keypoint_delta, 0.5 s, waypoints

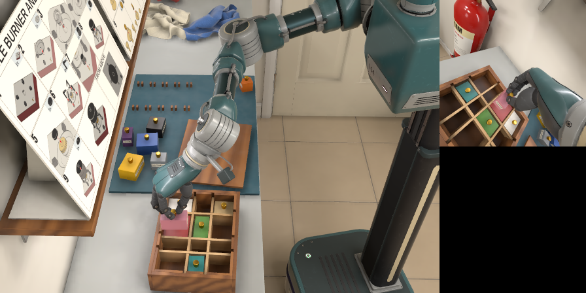R -102 902 722, -2 100 -1, -94 -2 -35, 4, tips 15 38 124, 24 56 126, 6 58 125, -10 40 60, -20 38 56. Base. Camera 1043, 0 70 72, 100 0 0

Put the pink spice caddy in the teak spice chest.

R499512469494500499502500505t501509497i499495498m500495498r500500499l500501500 B500500499
